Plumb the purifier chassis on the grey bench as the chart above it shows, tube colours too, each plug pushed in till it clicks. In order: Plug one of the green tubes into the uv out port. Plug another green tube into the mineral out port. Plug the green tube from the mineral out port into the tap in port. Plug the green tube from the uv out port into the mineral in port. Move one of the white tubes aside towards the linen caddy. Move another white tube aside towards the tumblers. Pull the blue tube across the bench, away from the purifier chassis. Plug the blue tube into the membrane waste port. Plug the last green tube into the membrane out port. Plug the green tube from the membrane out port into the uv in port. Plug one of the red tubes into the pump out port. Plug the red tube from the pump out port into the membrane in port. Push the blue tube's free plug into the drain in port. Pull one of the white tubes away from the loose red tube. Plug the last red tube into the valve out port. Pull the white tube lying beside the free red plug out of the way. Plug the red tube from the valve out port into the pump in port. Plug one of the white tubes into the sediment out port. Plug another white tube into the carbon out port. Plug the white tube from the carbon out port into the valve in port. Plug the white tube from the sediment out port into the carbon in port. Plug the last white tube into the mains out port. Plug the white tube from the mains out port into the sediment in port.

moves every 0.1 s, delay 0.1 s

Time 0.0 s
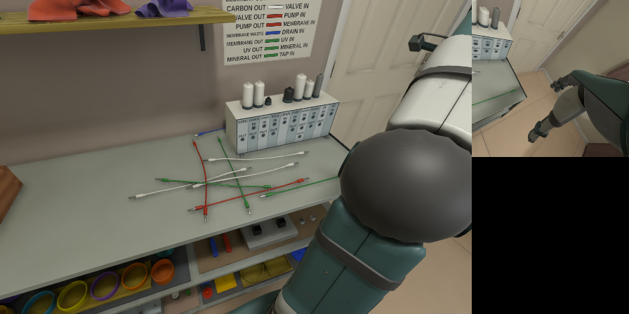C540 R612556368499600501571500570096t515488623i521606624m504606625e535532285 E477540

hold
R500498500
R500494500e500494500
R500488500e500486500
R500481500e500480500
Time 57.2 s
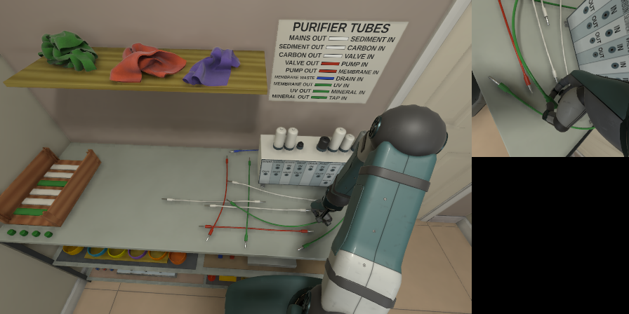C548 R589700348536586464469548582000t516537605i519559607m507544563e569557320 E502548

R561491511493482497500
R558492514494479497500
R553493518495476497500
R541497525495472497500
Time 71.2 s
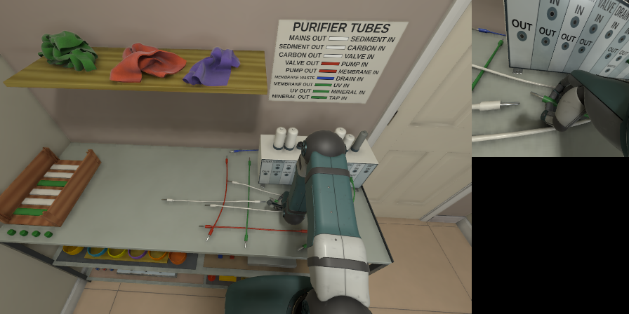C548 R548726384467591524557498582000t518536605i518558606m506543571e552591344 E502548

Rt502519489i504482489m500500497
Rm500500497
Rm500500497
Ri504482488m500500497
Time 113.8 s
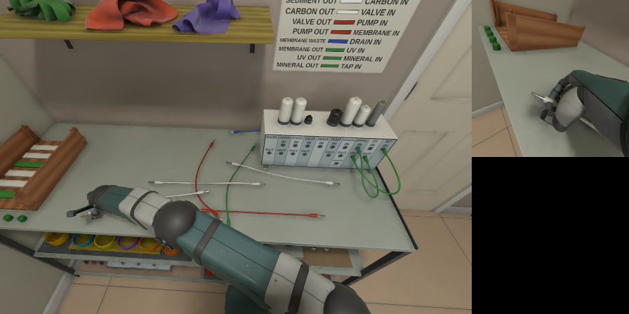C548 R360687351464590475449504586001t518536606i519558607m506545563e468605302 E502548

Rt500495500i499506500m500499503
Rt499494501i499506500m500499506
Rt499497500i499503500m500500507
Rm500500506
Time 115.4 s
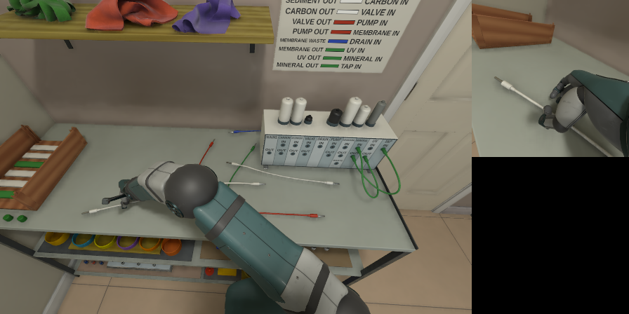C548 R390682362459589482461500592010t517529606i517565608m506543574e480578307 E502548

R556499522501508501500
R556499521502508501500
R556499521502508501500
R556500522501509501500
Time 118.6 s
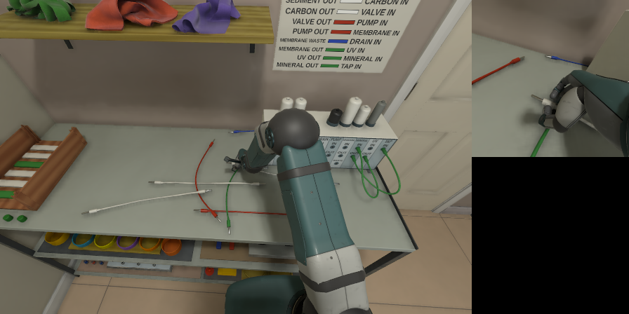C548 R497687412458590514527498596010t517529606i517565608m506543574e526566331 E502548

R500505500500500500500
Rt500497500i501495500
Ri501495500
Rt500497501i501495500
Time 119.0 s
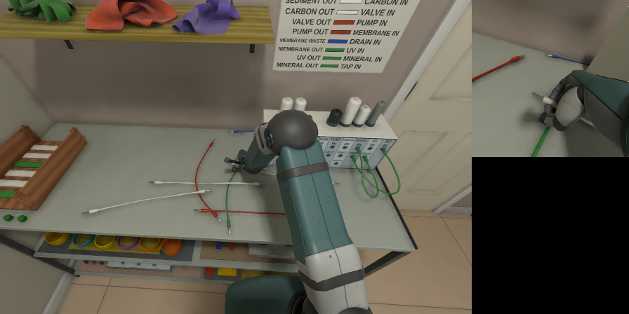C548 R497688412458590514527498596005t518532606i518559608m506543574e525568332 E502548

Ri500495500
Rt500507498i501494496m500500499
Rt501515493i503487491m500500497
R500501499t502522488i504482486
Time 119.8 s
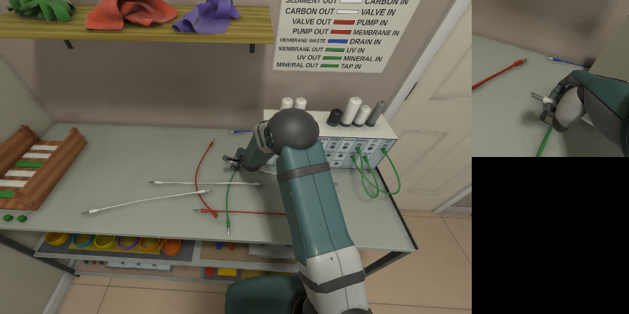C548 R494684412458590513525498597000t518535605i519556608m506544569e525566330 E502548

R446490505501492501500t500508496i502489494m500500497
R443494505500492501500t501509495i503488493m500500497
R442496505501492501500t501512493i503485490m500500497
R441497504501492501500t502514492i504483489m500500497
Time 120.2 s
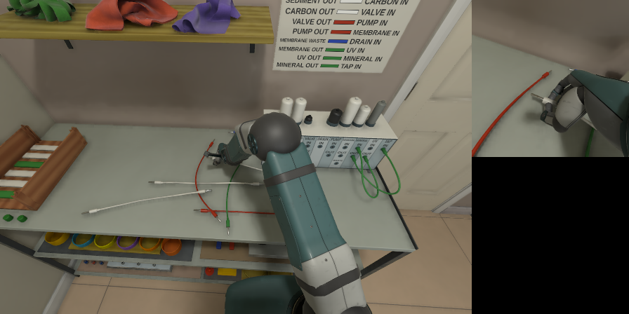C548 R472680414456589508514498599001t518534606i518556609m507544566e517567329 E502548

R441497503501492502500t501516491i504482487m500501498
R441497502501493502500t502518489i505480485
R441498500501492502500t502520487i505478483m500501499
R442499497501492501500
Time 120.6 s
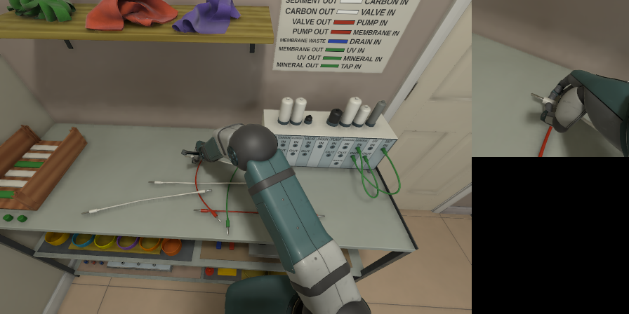C548 R447679415453588504503497600001t518535606i518556608m506545563e507574328 E502548

R443499492501492501500
R443500489501493502500
R443501486501493502500
R444501485501493502500
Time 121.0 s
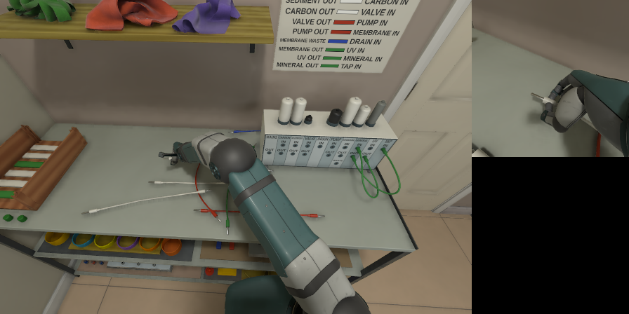C548 R423679412452588500492496600001t518535606i519556608m506545562e497582327 E502548

R444501484501493502500
R444501484500493501500
R444503484500493501500
R447504484501494502500
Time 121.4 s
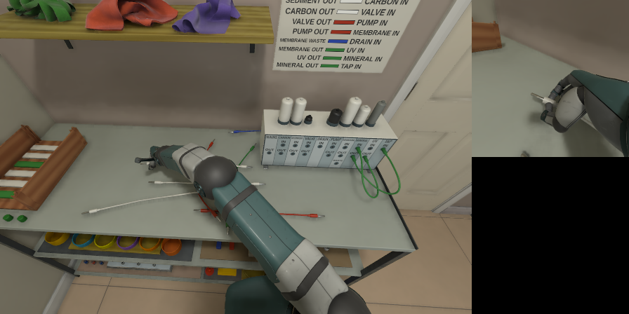C548 R400680405451587495481495598001t518535606i519556608m506545562e488593324 E502548

R454508486501495502500
R463512489501496502500
R478515494
R491515497500499501500
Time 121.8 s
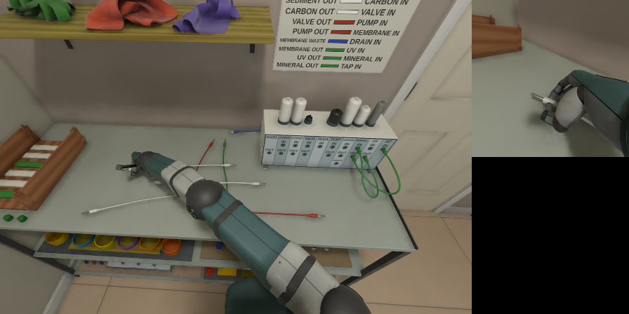C548 R382684400450586492474494597001t518535606i519556608m506545562e481611321 E502548

R498509499t502518489i504480485
Rt502514491i504483488m500500499
Rt501510494i503486491m500501498
Rt500508496i502488493m500500499
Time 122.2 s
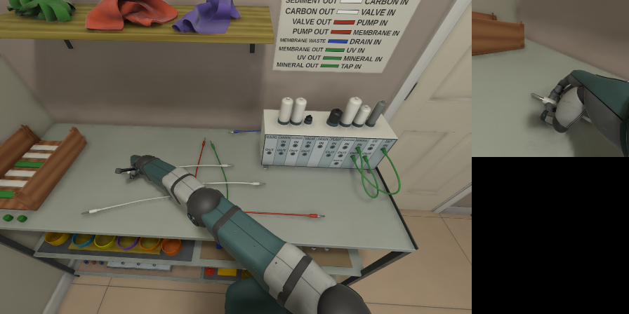C548 R381687400450586492474494596001t518535606i518556608m506545562e480619320 E502548

Rt500506497i502491495
Rt500502499i500496498
Rt501499500i498500500m500500501
Rt501497501i499503500
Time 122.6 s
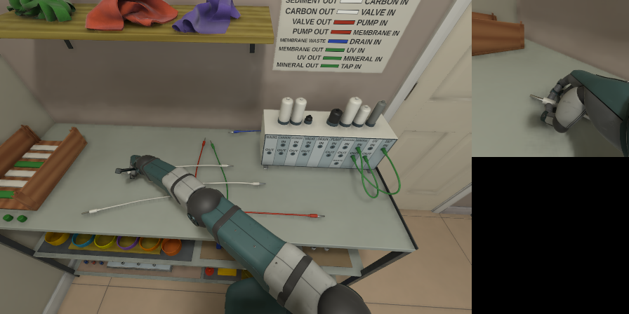C548 R381687400449586492474494596002t517534606i519557609m507545561e480619320 E502548

Rt500495500i499504499
Rt500493500i499508498m500499505
Rt500495499m500499506
Rt500500499i500504500m500500506
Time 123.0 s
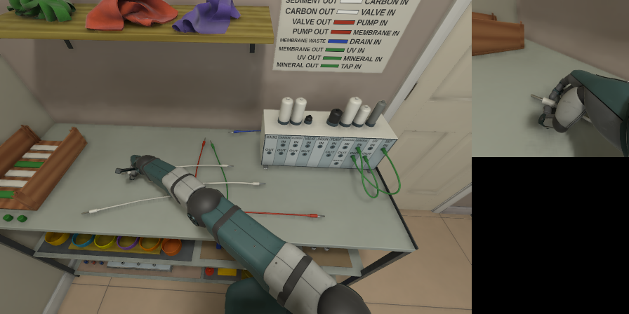C548 R381687400449586492474494596011t518528607i518563608m507545564e480619320 E502548

Rt500502500m500500506
Ri500499500m500500505
Rm500499505
R500493500
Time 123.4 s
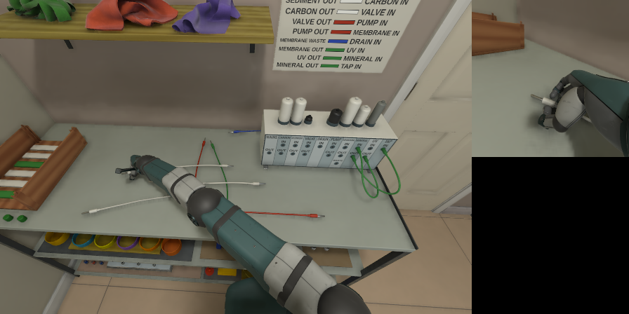C548 R381687400449586492474494596011t518529606i518565608m506544572e480619320 E502548

R500485500
R500478500
R501476500
R501478500
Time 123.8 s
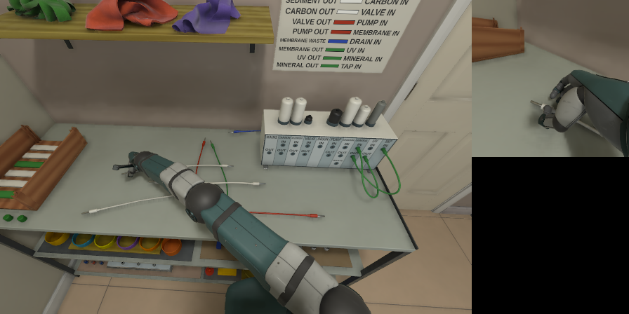C548 R381680400449586492474494596010t518529607i518565608m507543574e480614320 E502548

R500483500
R500490500
hold
hold
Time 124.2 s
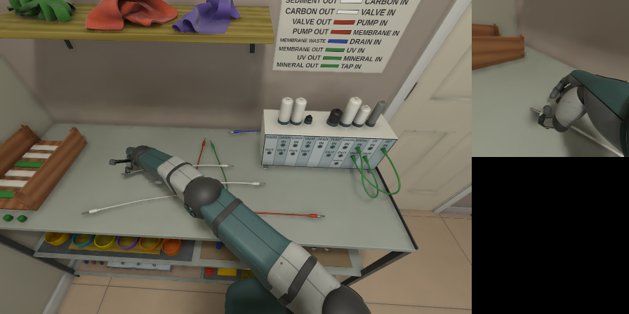C548 R381675400449586492474494596010t518529607i518565608m507543574e480607320 E502548

hold
Rt500499501i500501502
Rt500493509i498509511
Rt500480517i497524517
Rt499467516i498533514
Rt500470508i500527505
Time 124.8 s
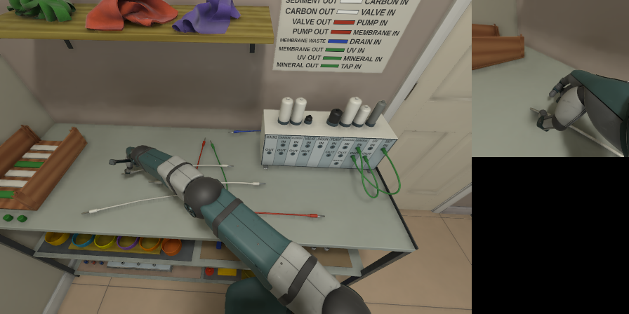C548 R381675400449586492474494596031t518516620i515582623m506544574e480607320 E502548

Rt498478500i501515499
Rt498489498i501506498
hold
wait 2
R513499507502500499500t499511501i499489500
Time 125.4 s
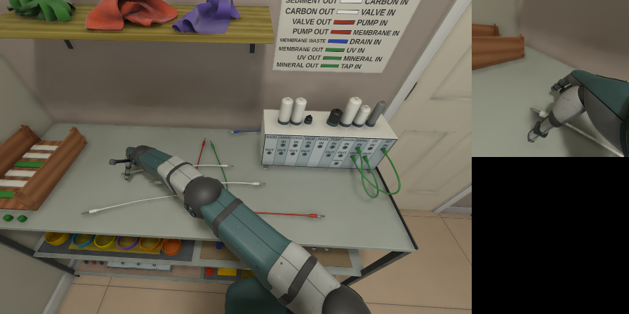C548 R381675400449586492474494596069t516488623i516601625m506544574e480607320 E502548

R527497514503501498500t499514501
R538495519504502497500t500515501
R541496520504502497500t500512500i500491499
R543496522504502497500t500513500i500489500
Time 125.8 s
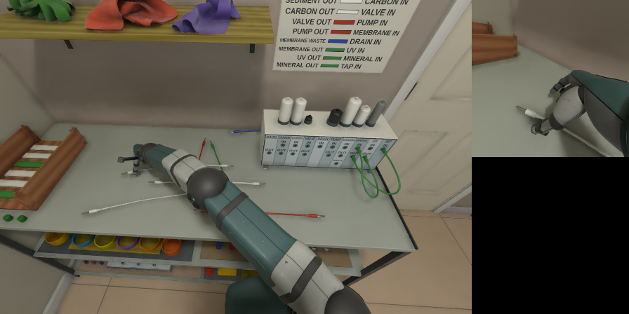C548 R390674405451587496475491596051t515501624i515590625m506544574e483599322 E502548

R544495522504502496500t500513500i500488500
R544495522504502496500t500512500i500488500
R544496522504502496500t500510500i500488500
R544496523504502496500t500509500i500488500
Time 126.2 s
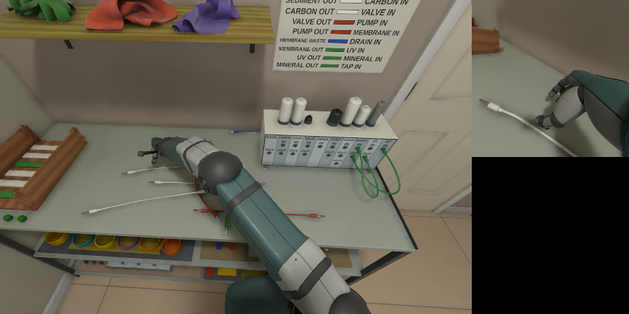C548 R408672414455589502478486596030t515515624i515577625m506544574e491589325 E502548

R544495523504503496500t500509500i500495500
R545495523504503496500t500505500i500497500
R544496523504503496500t501509498i502489497m500500499
R544496523504503496500t500503500i500497500m499500500
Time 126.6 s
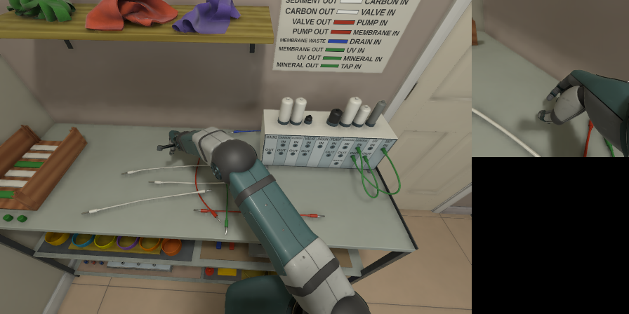C548 R427670423461591509480482596015t515525625i515568625m507544574e499584329 E502548

R544496522503503495500t500510498i501490498m500500499
R545497521503503495500t499499501i499504501m500500501
R545498520503503495500
R545499519504503495500t500496501
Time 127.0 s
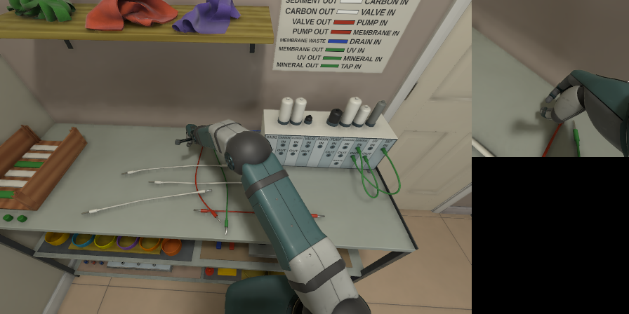C548 R445669433467593515483478596004t515533623i516559624m506543573e506581332 E502548

R546499519504503495500
R547500517503503495500
R547501516503503495500
R547502515503503495500
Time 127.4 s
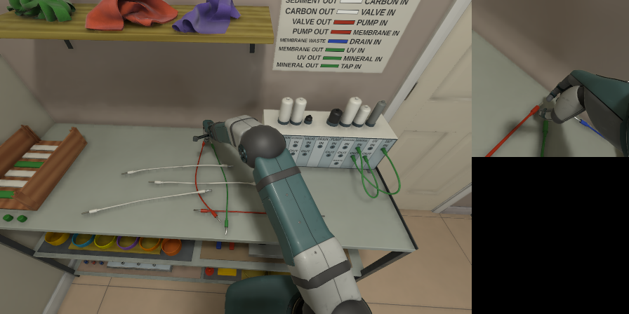C548 R464669441474594521485474595010t515529624i515564625m506544574e514579334 E502548

R547503515503503495500
R547504516503503495500
R546505518502503495500
R543507520502503495500
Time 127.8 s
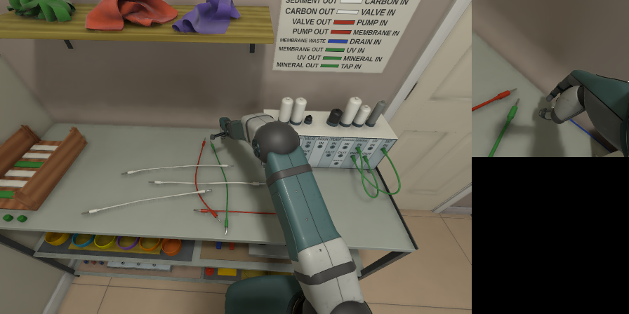C548 R484670447482595526487471595010t515529624i515565625m506544574e521579337 E502548

R538509521502502495500
R529509519502501495500
R519507516
R510504509501500498500
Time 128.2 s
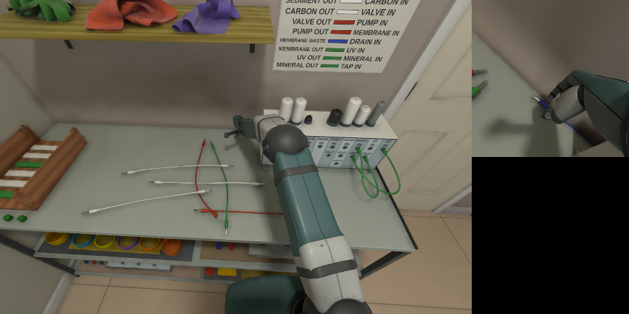C548 R499673455489595529488470595010t515529624i515565625m506544574e527585341 E502548

R505502504
hold
hold
hold
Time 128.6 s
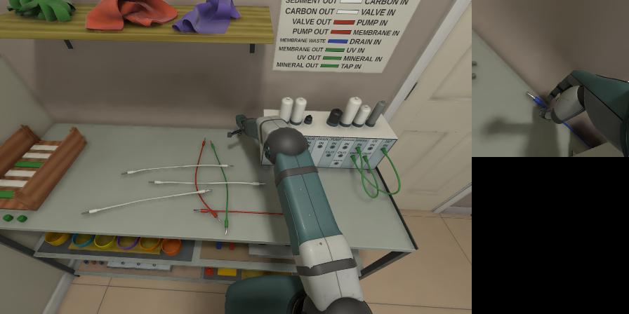C548 R502674458491595530487469594010t515529624i515565625m506544574e528587342 E502548

R497504510499500500500
R494508520498500500500
R492513523497500500500
R493513520497500500500
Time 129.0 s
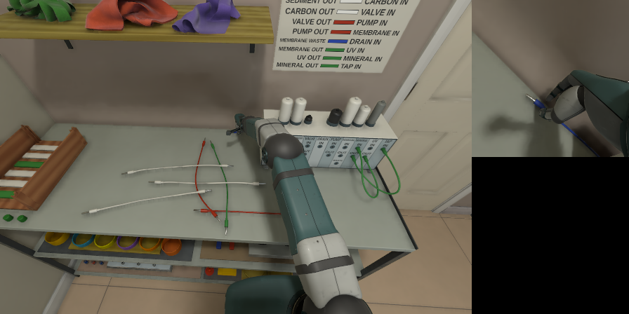C548 R501677463491596528487471595010t515529624i515565625m506544574e527593343 E502548

R496513512
R498512506t500505500i500497500
R500509502
R500506501t500505500i500496500
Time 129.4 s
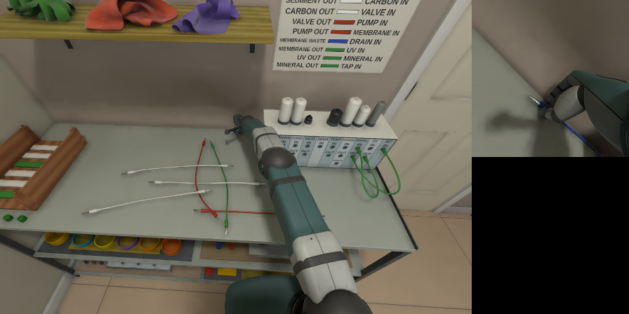C548 R499682468491596525487474596007t515531624i515563625m506544574e527608346 E502548

Rt500504500i500496500
R500504500t500503500
Rt500503500i501496500
Ri501497499
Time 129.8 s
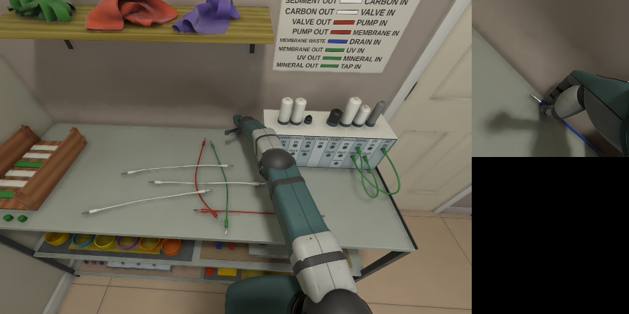C548 R499682468491596526487473595000t515536624i516560625m506544574e526610346 E502548

R500503498t500504499i501494498m500500498
R500503494t500506498i501492498m500500497
R498503489500499500500m500500497
R497503484t500504499m500500497
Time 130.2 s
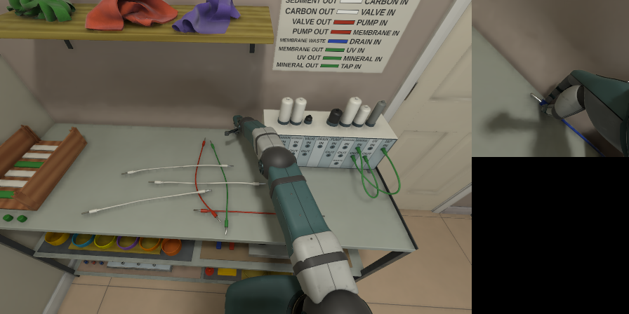C548 R499683466491596526487473595000t515538624i516560626m506544572e526607346 E502548

R497503482t501504499
R497503482499499500500
R497503484
R497503487499499499500t501503499i501494498
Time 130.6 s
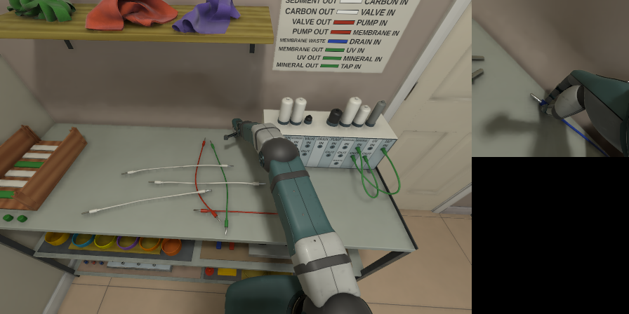C548 R497683460490596526486472595000t515538624i516559626m507544570e526598344 E502548

R498503492t500501500i500498500
Rt500499500i500501500
R500503498t500497500i500503500
Rt500494500i500504499
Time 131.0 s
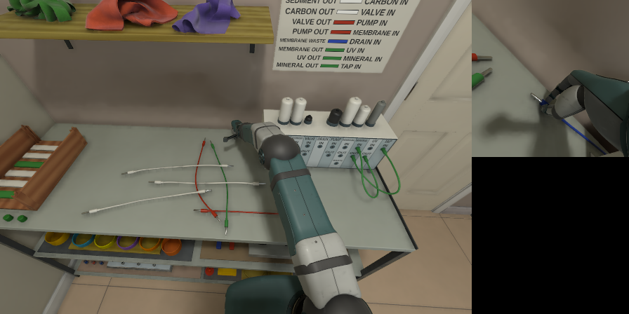C548 R497683458491596526485473595000t515538624i515561626m507544570e525594344 E502548

Rt500491500i500504499m500500502
Rt500489501i499503499
Rt500488502i500501500m500500502
R500502499498500500500t500488502i500499500m500500502
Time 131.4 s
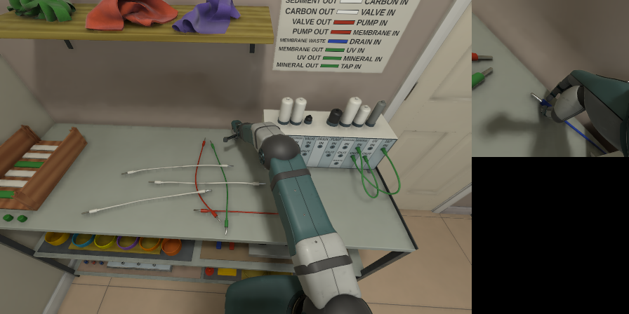C548 R497683457491596526485473595005t515534623i515565625m507544572e525594343 E502548

R500502501492501499500
R500501503486501498500t499489502m500500502
R500503503483501497500
R500505502484501497500
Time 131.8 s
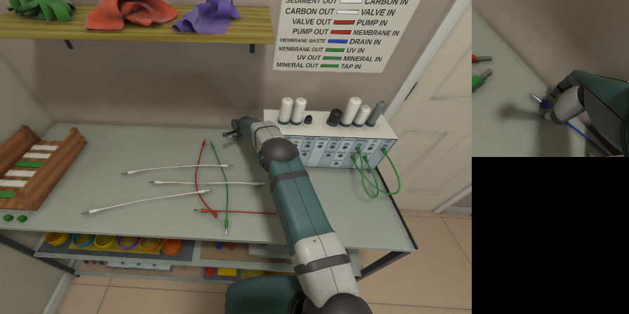C548 R497682458493599513486486598012t516527624i516564625m507544574e525597344 E502548

R501505500490501498500
Rt499497501
Rt499502501i500496500
R500503500500500500500t500505500
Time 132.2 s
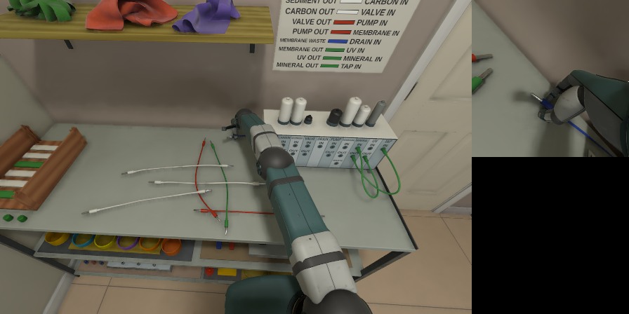C548 R497683458495600501486498599013t516526625i516564625m507544574e525608346 E502548

R500503500t500506499i500496500
Rt499508499i500496500
Ri500496500
Rt500505500i501496500
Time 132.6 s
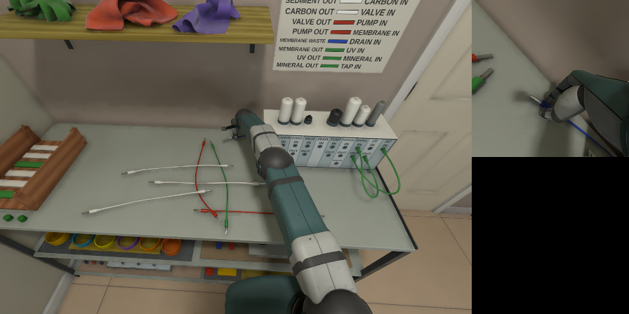C548 R497683457495600500486499599005t515531624i516559625m507544574e525608346 E502548

Rt500505500i500497500
Rt501507498i501494498m500500499
Rt501514495i502487495m500500497
Rt502520492i504482492
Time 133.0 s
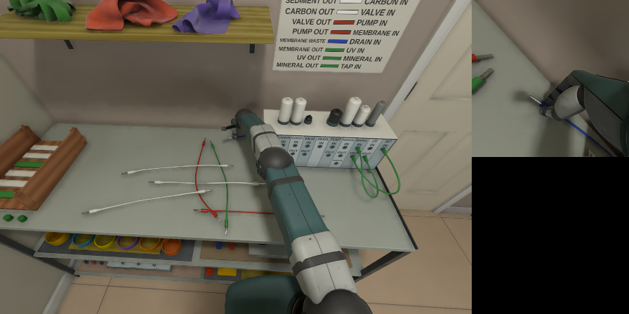C548 R497683458495600500486499599003t515533625i516557625m507544574e525608346 E502548

Rm500500497
Rt502520493i503482492m500500497
Ri500482492m500500497
Rm500500497
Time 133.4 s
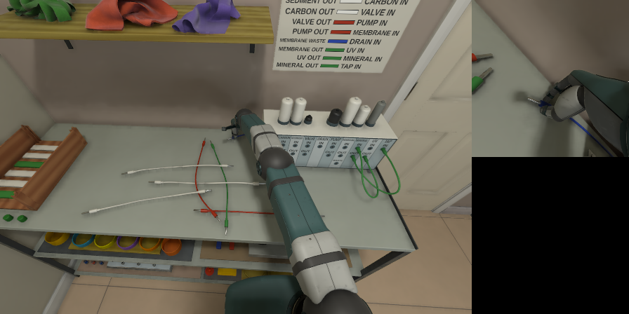C548 R497683458495600501486499599001t516534624i522556625m507544570e525608346 E502548

hold
Rt504519493m500500497
hold
R500501500
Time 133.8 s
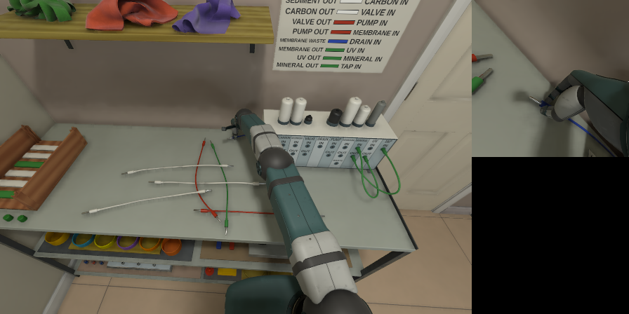C548 R497683458495600501486498599001t515534624i516556625m507544567e525608346 E502548

R497492499i503482493m500500497
R490481497501499500500
R474473493501496500500
R458474488501494500500m500501499
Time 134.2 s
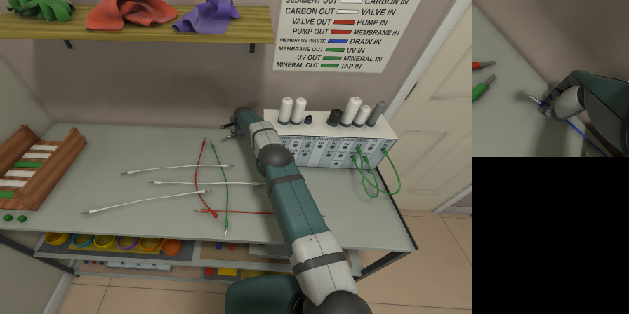C548 R494678457494600501485498599001t516534624i518556625m507544564e524605345 E502548

R448477486501493500500
R445480485501492500500
R443481484501492500500
R443483483501492501500
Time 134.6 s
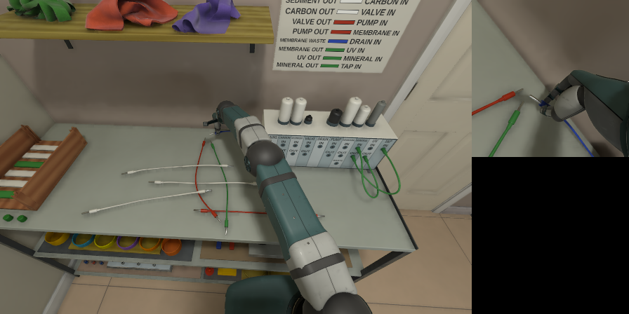C548 R473669451494600502474497596001t516534624i518556625m507545563e516598342 E502548

R444484479499492500500
R447485473497491498500
R451487466495490497500
R455489460493490496500
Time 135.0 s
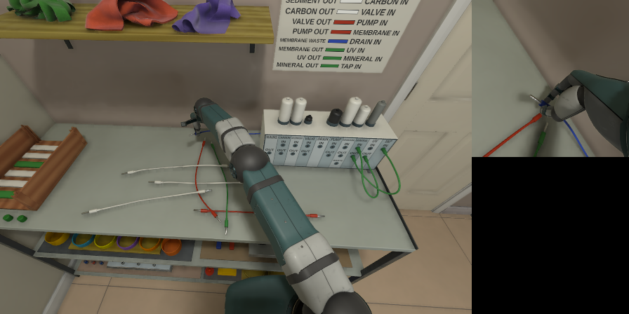C548 R451663441495600499462499593001t516534624i518556625m507545563e507599338 E502548

R460492455491490494500
R464494452491490493500
R468497448492490494500
R472500445493491495500
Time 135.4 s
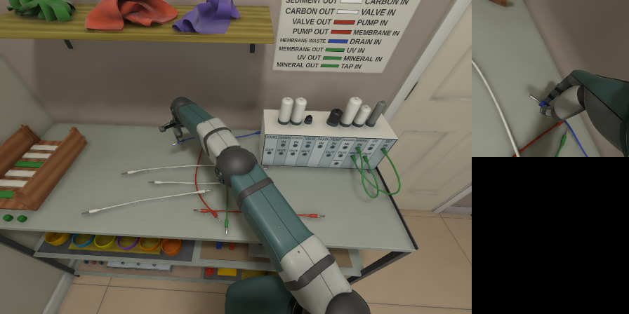C548 R435660422505599487450513585001t516534624i518556625m507545563e499595333 E502548

R478504443495492497500
R483509442498494499500
R489513441501495502500
R493516440502496504500t504518494
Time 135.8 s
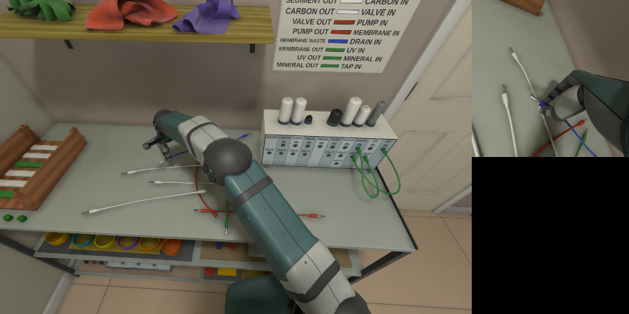C548 R426662398509598484441519579001t516534624i518556625m507545563e494579323 E502548

R496518440503497505500
R497519440503496506500
R497520441503496506500
R497521443502496506500
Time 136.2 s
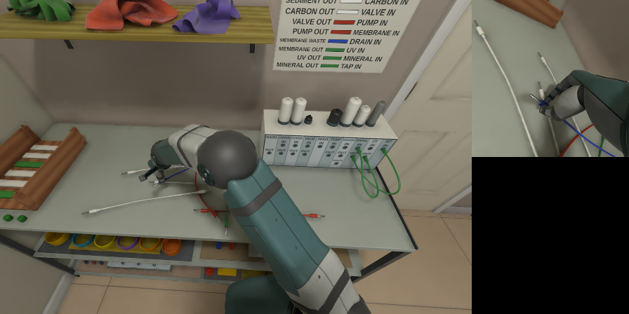C548 R425670374502599489436510576001t517534624i518556625m507545563e495563311 E502548

R498522451502496505500
R498523461501496504500
R498522476
R498519489500499501500
